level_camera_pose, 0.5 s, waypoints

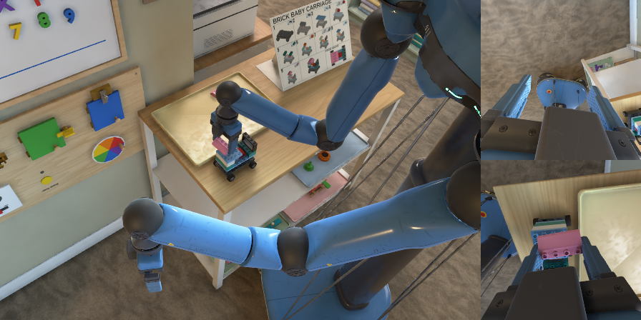R 30 1018 840, -1 100 1, -69 -1 72, 63. L -125 893 363, 0 100 0, -16 0 99, 94. Base. Camera 1155, 7 79 60, 100 -8 0
R508754460499600501431499572063 L469723341500600500484500599094 B500500500

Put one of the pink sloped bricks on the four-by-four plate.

R511756457500600500438500578053
